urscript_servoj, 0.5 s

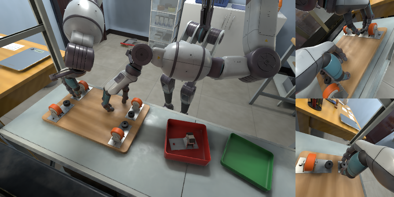R joints 97 18 -101 61 62 -99 144, 824 -166 761, -1 0 -100, -10 -99 0, 23, tips 21 35 153, 33 80 154, 9 75 154. L joints 64 29 -62 98 21 -68 49, 730 17 748, 0 0 -100, -98 20 0, 48, tips 21 -24 154, 33 -92 155, 9 -92 155. Torso joints 476. Base. Camera 1033 414 1253, -58 -43 -69, -65 76 7
servoj([1.6962, 0.3071, -1.7576, 1.0690, 1.0776, -1.7313, 2.5178]) # right
rq_move(206) # right
set_thumb([0.021, 0.035, 0.153]) # right
set_index([0.033, 0.080, 0.154]) # right
set_middle([0.009, 0.075, 0.154]) # right
servoj([1.1179, 0.5068, -1.0867, 1.7076, 0.3747, -1.1867, 0.8607]) # left
rq_move(153) # left
set_thumb([0.021, -0.024, 0.154]) # left
set_index([0.033, -0.092, 0.155]) # left
set_middle([0.009, -0.092, 0.155]) # left
set_torso([0.476])
set_base([0.000, 0.000, 0.0000])

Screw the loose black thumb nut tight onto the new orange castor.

servoj([1.7603, 0.4398, -1.8824, 1.3285, 0.8892, -1.4584, 2.1701]) # right
rq_move(158) # right
set_thumb([0.021, 0.026, 0.153]) # right
set_index([0.034, 0.090, 0.155]) # right
set_middle([0.009, 0.091, 0.155]) # right
servoj([1.1053, 0.5031, -1.0934, 1.6929, 0.3495, -1.1686, 0.8702]) # left
rq_move(158) # left
set_thumb([0.024, -0.027, 0.154]) # left
set_index([0.033, -0.093, 0.154]) # left
set_middle([0.009, -0.093, 0.154]) # left
set_base([0.000, 0.000, 0.0002])
